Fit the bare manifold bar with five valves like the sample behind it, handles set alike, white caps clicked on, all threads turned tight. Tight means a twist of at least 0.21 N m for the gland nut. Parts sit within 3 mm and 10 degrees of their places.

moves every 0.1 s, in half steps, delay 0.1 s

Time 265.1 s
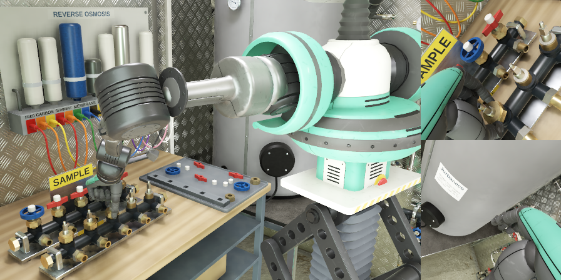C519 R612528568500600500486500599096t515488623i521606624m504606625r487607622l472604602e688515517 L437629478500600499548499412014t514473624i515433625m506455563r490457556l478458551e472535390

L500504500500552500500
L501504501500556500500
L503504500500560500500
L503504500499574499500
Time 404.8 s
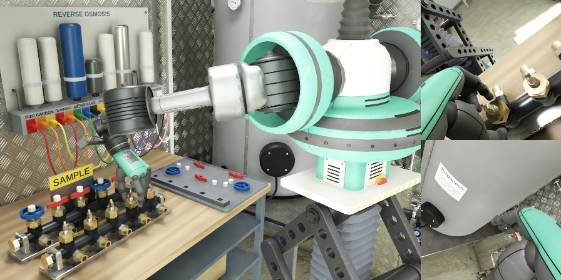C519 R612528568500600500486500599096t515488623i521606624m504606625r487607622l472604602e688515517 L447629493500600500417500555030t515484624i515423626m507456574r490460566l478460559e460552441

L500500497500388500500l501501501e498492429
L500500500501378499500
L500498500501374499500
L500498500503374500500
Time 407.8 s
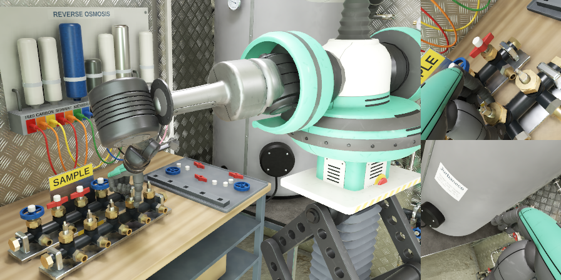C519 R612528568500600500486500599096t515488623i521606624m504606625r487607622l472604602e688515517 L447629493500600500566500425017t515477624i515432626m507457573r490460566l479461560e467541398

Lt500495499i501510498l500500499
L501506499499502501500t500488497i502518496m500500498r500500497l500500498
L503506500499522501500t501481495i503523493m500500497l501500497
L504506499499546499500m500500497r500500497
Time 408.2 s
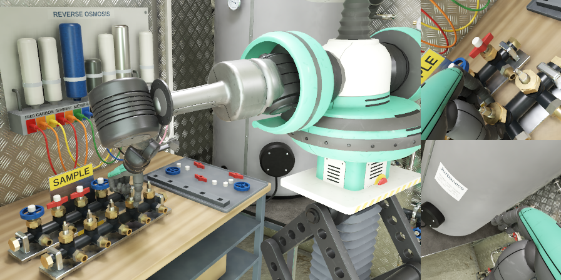C519 R612528568500600500486500599096t515488623i521606624m504606625r487607622l472604602e688515517 L447629493500600500565500424016t515476624i515434626m506456572r490460564l479461558e467541398

L503504497499560499500t501481495m500500497r500500497l501499497
L503504497500562500500m500500497r500500497
L501502499501556501500m500500497r500500497l500500498
L501502499500546500500t499482495m500500497r500500497l500500498
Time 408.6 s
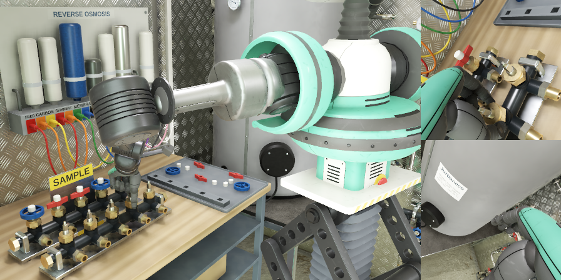C519 R612528568500600500486500599096t515488623i521606624m504606625r487607622l472604602e689515517 L447629493500600500531500405015t517475624i515435625m506456569r490460561l479460555e468540397

L501502499500532500500
Lt498481495m500500497r500499498l500499498
hold
Lm500500497
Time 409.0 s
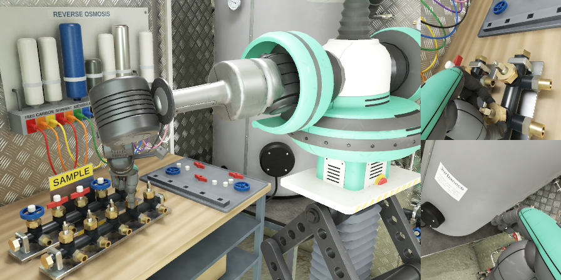C519 R612528568500600500486500599096t515488623i521606624m504606625r487607622l472604602e689515517 L447629493500600500513500401015t518475624i515435625m506455565r490460558l479460553e468541397

Lr499499499l500499499
L501502499500510500500
L501502499500522500500
L499504499500540500500t498481495r500499499
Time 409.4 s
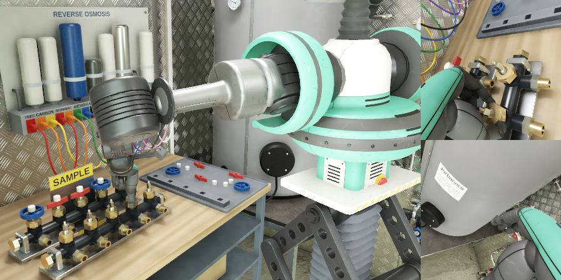C519 R612528568500600500486500599096t515488623i521606624m504606625r487607622l472604602e689515517 L448629493500600500509500400015t517475624i515435625m506455563r490459557l478459552e468541397

L499504499500558500500
L500502500500568500500
L500502500500568500500
L500502500500552500500
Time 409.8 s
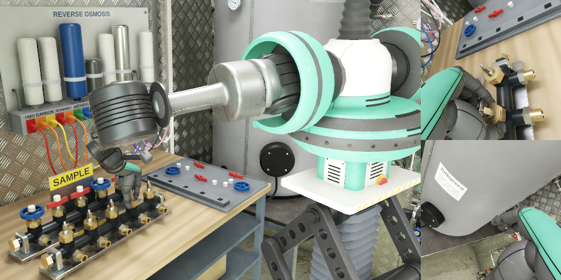C519 R612528568500600500486500599096t515488623i521606624m504606625r487607622l472604602e689515517 L448629493500600500470500405015t517475624i515435625m506455563r490458556l478459551e466543401

hold
hold
L499502501501502501500
hold
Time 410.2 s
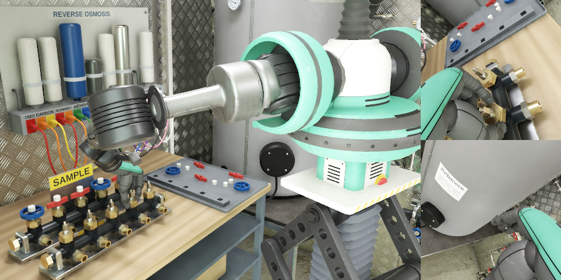C519 R612528568500600500486500599096t515488623i521606624m504606625r487607622l472604602e688515517 L448629493500600500455500411016t517476624i515435625m506455563r490458556l478459551e465545404

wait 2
L499502501500502500500
L499502501500518500500t497481494r500499499
L499502501500538500500
L499502501500556500500
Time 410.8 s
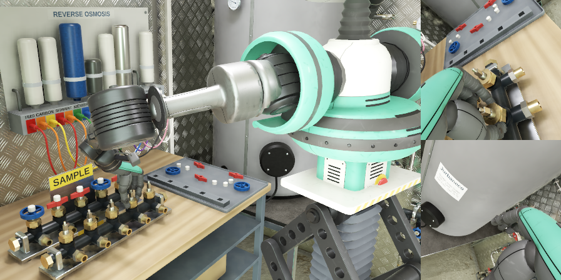C519 R612528568500600500486500599096t515488623i521606624m504606625r487607622l472604602e688515517 L448629493500600500450500413016t517476624i515435625m506455562r490458556l478459551e464545405

L499502501500566500500
L499500501500564500500
L497500503500554500500
L499500504500532500500
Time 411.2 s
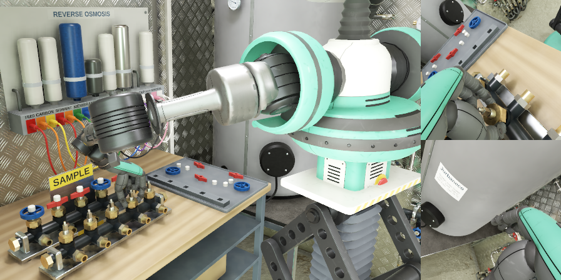C519 R612528568500600500486500599096t515488623i521606624m504606625r487607622l472604602e688515517 L448629492500600500420500440016t516476624i515436625m506455562r490457556l478459551e462550413

hold
hold
L499500504500520500500e496500521
L499500504500542500500
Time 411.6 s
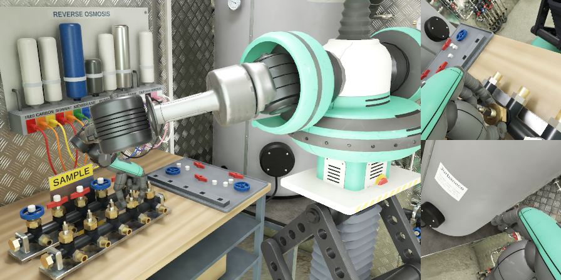C519 R612528568500600500486500599096t515488623i521606624m504606625r487607622l472604602e688515517 L448629492500600500413500452016t517476624i515436625m506455563r490457556l478459551e462551416

L499500504501560501500t495480495
L499500504501568501500
L499500504500564500500
L499500504499554499500
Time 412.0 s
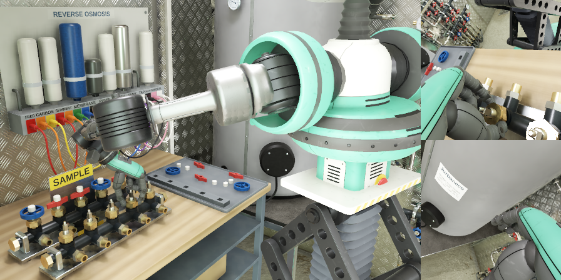C519 R612528568500600500486500599096t515488623i521606624m504606625r487607622l472604602e688515517 L448629492500600500401500485016t519476624i515435625m506455563r490457556l478459551e460553425

L499500501500532500500
L500500500500514500500
hold
hold
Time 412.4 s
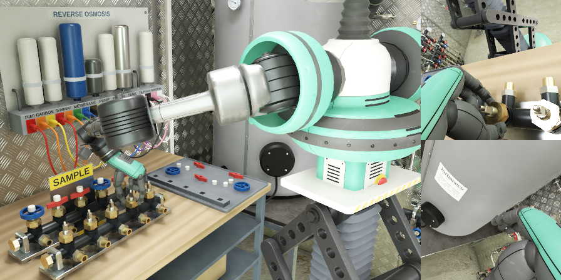C519 R612528568500600500486500599096t515488623i521606624m504606625r487607622l472604602e688515517 L448629493500600500400500510016t517476624i515435625m506455563r490457556l478459551e460554430

Lt496485496i503515496
Lt499495499i501505499
Lt500501500i500499500
Lt500501500
L500500500t499502500i500499500
Lt499502500i500498500
Lt499505500i500493500m500500502r500501501l500501501
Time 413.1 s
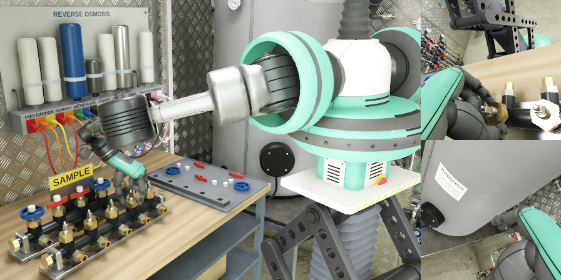C519 R612528568500600500486500599096t515488623i521606624m504606625r487607622l472604602e689515517 L448629493500600500401500510020t517479624i515433626m506455563r490457556l478459551e460555431

L500498500t499507500i500490500m500501505r500503503l500501504
Lt499504500m500500506r500502506l500501503
Lm500500506r500501504l501501506
Lm500500506r500500503
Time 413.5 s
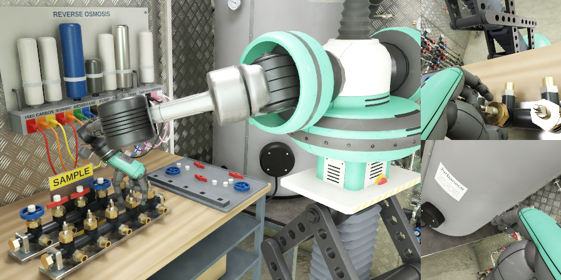C519 R612528568500600500486500599096t515488623i521606624m504606625r487607622l472604602e688515517 L448629493500600500401500510030t516484624i515423626m506456568r490460560l478460555e460554431

Lr500499504l501501504
Lm500500503
Lr500500502
Lr500500502
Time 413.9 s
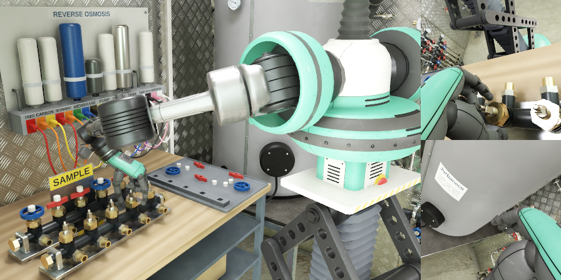C519 R612528568500600500486500599096t515488623i521606624m504606625r487607622l472604602e688515517 L448629493500600500401500510030t516484624i515423626m506456574r490460565l479461560e460554431

L500498500
L500498500500494500500r500500501
L500494500500468500500
L499494499500440500500e500484452
L497494497500424500500
L499498499500426500500
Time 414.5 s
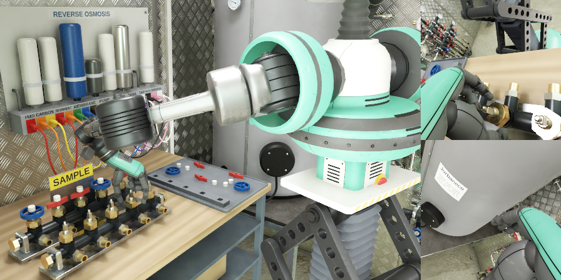C519 R612528568500600500486500599096t515488623i521606624m504606625r487607622l472604602e688515517 L448628493500600500401500490030t516484624i515423626m506456574r490460566l479461560e460553426

L501500499500452500500
hold
hold
hold
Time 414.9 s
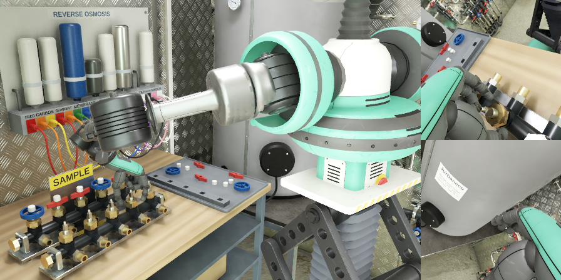C519 R612528568500600500486500599096t515488623i521606624m504606625r487607622l472604602e689515517 L448628492500600500410500456030t516484624i515423626m506456574r490460566l479461560e461551418

L497500500500496500500t499497500i500504500
L497502500501494501500t499495500i500506500
L499504499501494501500t500495500i500506500
L500504500500498500500t500495500i500506500
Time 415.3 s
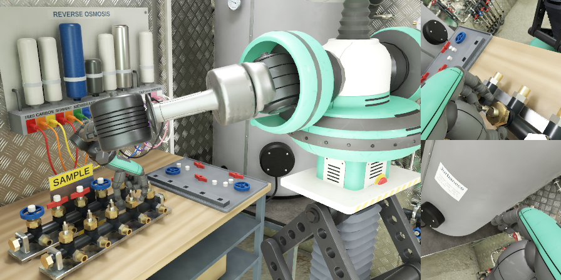C519 R612528568500600500486500599096t515488623i521606624m504606625r487607622l472604602e689515517 L447628493500600500411500454026t515482624i515426626m506456574r490460566l479461560e461551417

L500504500t500496500i500506500
L500504500t500496500i500506500
L500504500t500496500i500507500
Lt501494499i501508498
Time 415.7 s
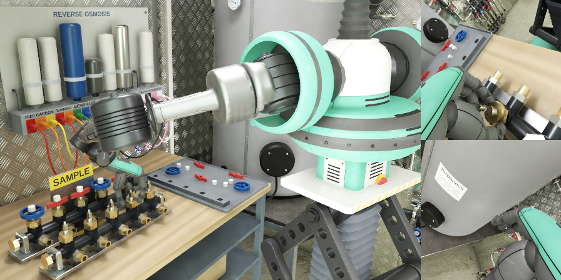C519 R612528568500600500486500599096t515488623i521606624m504606625r487607622l472604602e689515517 L447629493500600500412500453018t515477625i515432626m506456574r490460566l479461560e461551417

Lt501479494i503521492m500500498r500500498l500499498
Lt503466487i506533485m500500497r500500497l500500497
Lt503465486i506534484m500500497r500500497l501500497
Lt502473491i505526490m500500497r500500497l501499497
Lt502477493i504523492m500500497r500500497l501499498
